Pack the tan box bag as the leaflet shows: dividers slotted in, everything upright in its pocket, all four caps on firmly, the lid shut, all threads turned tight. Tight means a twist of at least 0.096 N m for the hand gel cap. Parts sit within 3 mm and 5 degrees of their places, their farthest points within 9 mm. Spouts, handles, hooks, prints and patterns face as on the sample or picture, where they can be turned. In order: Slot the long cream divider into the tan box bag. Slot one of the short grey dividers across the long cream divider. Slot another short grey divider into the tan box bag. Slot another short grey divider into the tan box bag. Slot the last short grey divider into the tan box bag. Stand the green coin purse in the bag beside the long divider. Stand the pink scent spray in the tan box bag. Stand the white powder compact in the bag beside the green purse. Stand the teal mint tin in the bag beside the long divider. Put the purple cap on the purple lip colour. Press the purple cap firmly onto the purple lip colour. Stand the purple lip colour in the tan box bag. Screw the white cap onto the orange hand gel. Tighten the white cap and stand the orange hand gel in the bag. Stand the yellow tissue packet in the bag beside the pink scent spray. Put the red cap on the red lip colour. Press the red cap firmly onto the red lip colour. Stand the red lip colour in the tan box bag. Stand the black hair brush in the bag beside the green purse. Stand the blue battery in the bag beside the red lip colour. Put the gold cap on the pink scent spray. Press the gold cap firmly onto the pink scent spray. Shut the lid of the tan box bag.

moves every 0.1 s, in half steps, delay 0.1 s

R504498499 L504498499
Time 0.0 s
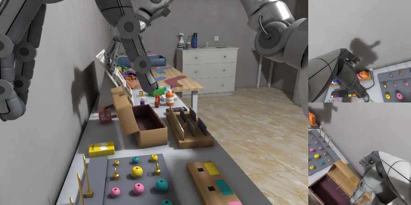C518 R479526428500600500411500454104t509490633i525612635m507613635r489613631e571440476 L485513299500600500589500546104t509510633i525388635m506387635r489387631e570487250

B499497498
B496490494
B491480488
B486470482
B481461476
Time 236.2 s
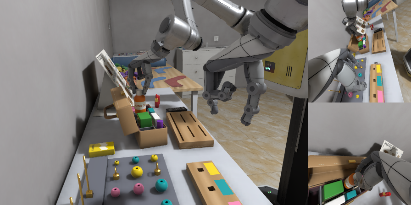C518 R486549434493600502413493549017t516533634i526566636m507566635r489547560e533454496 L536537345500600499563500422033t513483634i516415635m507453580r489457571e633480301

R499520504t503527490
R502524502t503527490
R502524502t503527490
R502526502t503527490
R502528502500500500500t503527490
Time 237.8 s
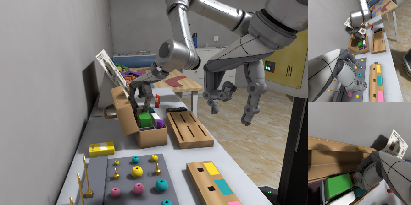C518 R486566434493600503415493551018t516532634i526566636m507567635r489547560e528465491 L536537345500600499563500422033t513483634i516415635m507453580r489457571e633480301

Rt503527490
Rt503527490
Rt501514496i498491497m500495498
Rt500499500i500499500m500499500
Ri500501500m500501500
hold
Rt500501500i500501500m500501500
Rt500500499i500501500m500501500
Rt499496500i499505500m500505500
Rt499494500i499509499m500507500r500498505
Rt499496500i500506499m500505500r500497507
Rt500499500i500502500r500497507
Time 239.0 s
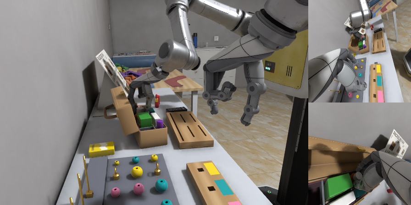C518 R486566434493600503415493551033t514526634i525575635m507574635r489544565e528465491 L536537345500600499563500422033t513483634i516415635m507453580r489457571e633480301

Rt500502500i500499500r500499506
Rm500499500
hold
Rr500500501
hold
R502488502 L495490507502494500500t499504500i500496500
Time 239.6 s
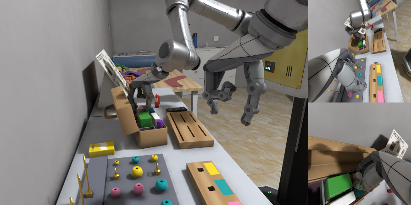C518 R486566434493600503415493551030t515527634i525574635m507574635r489543571e528465491 L536537345500600499563500422033t513483634i516415635m507453580r489457571e633480301

R502468502 L481476513506486499500t499507500i500492500
R503452507500496500500 L457470527509476497500t498510500i500489500
R506446513502488498500e514464525 L427476544513468496500t498511500i500489500
R507448528502474498500e514458547 L402488557515464497500t498509500i500491500e406530501
R512452545501462496500e514458580 L393502564515464497500
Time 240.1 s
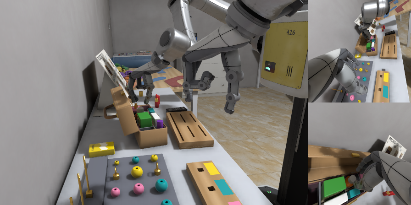C518 R486555437493600503410492543030t515527634i525574635m507574635r489543571e531457498 L521533353502600509578504438054t511497634i516401635m507453580r489457571e621485301

R519456564501454496500e515462606 L390510568513464496500
R525462578503450496500e521472622 L392518568513466494500
R527464584503450496500e527480633 L393522564513466494500
R529470589501450496500e535490641 L393528562513468494500
R528472592501450496500e545496644 L393532562511468494500
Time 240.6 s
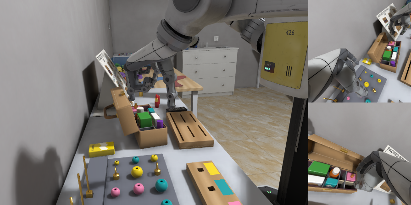C518 R492546454495600503400494505030t515527634i525574635m507574635r489543571e536450523 L495537368504598521593504463057t510499634i516399635m507453580r489457571e598492305

R529474597501450496500e557504645 L393534564511468494500
R531476599501450496500e568514642 L395540562512468492500
R531478599501450496500e574534643 L399546561512466492500
R531480597501450496500e582538631 L407548554510466490500
R529484597501450496500e587540615 L421552545510468490500
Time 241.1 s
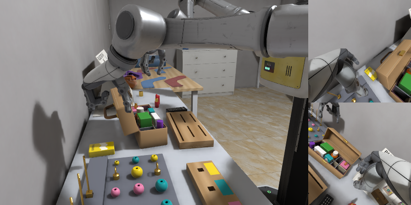C518 R500540481496600501411497455030t515527634i525574635m507574635r489543571e557455568 L465549385506594534600496493057t510499634i516398635m507453580r489457571e567503324

R528484594501450496500e588540597 L441552532510474492500
R528486592501452494500e583536580 L464546520507480495500
R527488586501452496500e572534560 L482532509505486497500
R525492578501452496500e557528543 L496516501
R523496565501454496500
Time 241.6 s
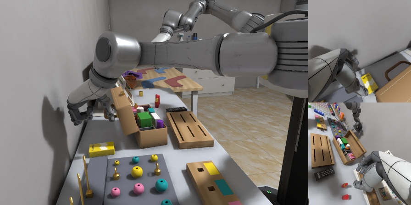C518 R507537504498600500439499421030t515527634i525574635m507574635r489543571e579465589 L456558391506591541599490508057t510499634i516398635m507453580r489457571e559509332

R517498550501458496500 L502500498
R512500535501466496500
R509504520501476496500
R504504509501484496500
hold
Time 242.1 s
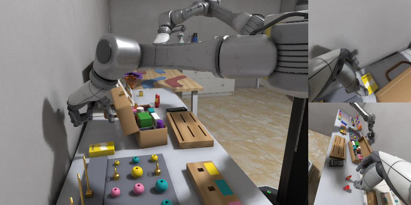C518 R509538513499600500462499408030t515527634i525574635m507574635r489543571e583467592 L456559391506591541599490508057t510499634i516399635m507453580r489457571e559510332

R502498500
hold
hold
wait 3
R503498494 L503498496
hold
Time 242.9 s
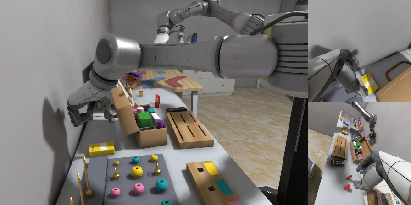C518 R509538513500600500463500407030t515527634i525574635m507574635r489543571e582467592 L456559391506591541599490508057t510499634i516398635m507453580r489457571e559510332

hold
hold
L503514505
L502530511
L503540517
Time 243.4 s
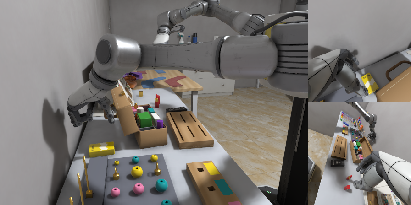C518 R510538513500600500463500407030t515527634i525574635m507574635r489543571e582467592 L456561391506591541599490508057t510499634i516399635m507453580r489457571e559512332

L503540517
L503542515500500500500
L503540515
L503536515
L504530511
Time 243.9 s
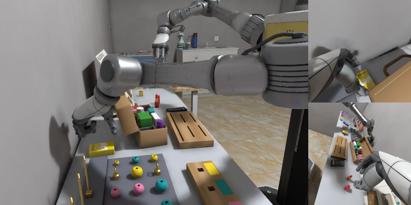C518 R509538513500600500463500407030t515527634i525574635m507574635r489543571e582467592 L456572396506591540599490508057t510499634i516398635m507453580r489457571e558518335

L503518507
hold
hold
hold
hold
L503516505
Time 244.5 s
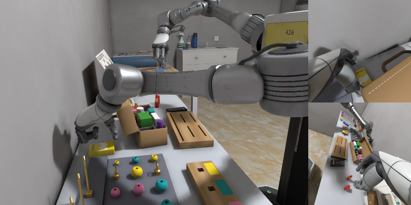C518 R509538513500600500463500407030t515527634i525574635m507574635r489543571e582467592 L456575397506591540599490508057t510499634i516399635m507453580r489457571e558520335

L504532511
L506538513
L504530513e494516513
L503520507
hold
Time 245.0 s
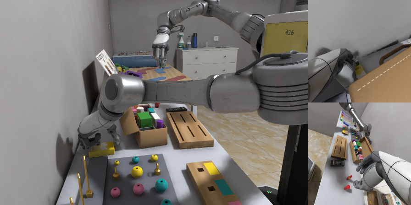C518 R509538513500600500463500407030t515527634i525574635m507574635r489543571e582467592 L457583400506591540599490508057t510499634i516399635m507453580r489457571e557524337

L502498498
Li500502500
Lt501496500i500506500
Lt501493500i500509500
Lt502490500i500506500
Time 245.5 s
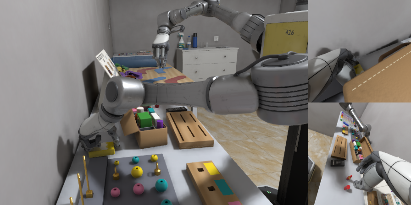C518 R509538513500600500463500407030t515527634i525574635m507574635r489543571e582467592 L457583400506591540599490508051t511496634i516404635m507453580r489457571e557524337

Lt500501500i500501500
Lt499497500i500506500m500500499r500500499
Lt500493500i501511500m500500497r500500497
Lt500489500i501512500m500500496
Lt500489500r500500497
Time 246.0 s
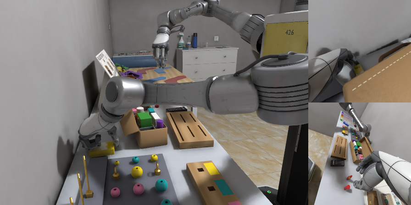C518 R509538513500600500463500407030t515527634i525574635m507574635r489543571e582467592 L457583400506591540599490508048t511494634i517407635m507453577r489457569e557524337

Lt500487500i500513500m500500497r500500497
L502496498t500487500m500500497r500500497
L503482492t500487500m500500497r500500497
L502468486t500487500m500500497r500499497
L501460484t500488500m500500497r500499497
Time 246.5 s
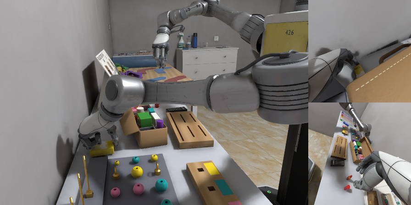C518 R509538513500600500463500407030t515527634i525574635m507574635r489543571e582467592 L457580399506591540599490508045t512492634i516409635m507453573r489456564e557522336

L501458484t500488500m500500497r500499497
L501456484t500489500m500500497r500499498
L503458484t499489499m500499498r500499498
L503458484t499489499m500499498r500499499
L501458482t499490499m500499499r500498499
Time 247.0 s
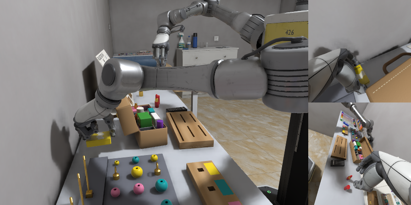C518 R509538513500600500463500407030t515527634i525574635m507574635r489543571e582467592 L456570395506591540599490508044t512491634i516409635m507452569r489455561e558517334

L501458482t499490500m500499499
L501460484t499490500e496474499
L503460484t499490500e496474499
L502464486t499490500e500478498
L502478490t499490500
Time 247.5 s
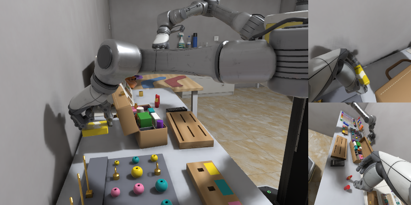C518 R509538513500600500463500407030t515527634i525574635m507574635r489543571e582467592 L456560391506591541599490508045t512491634i516409636m507451568r489453560e559510332

Lt498490500
Lt498490499
L502498500t498489499
Lt498489499i501511499
Lt498490500
L504494499t498490500
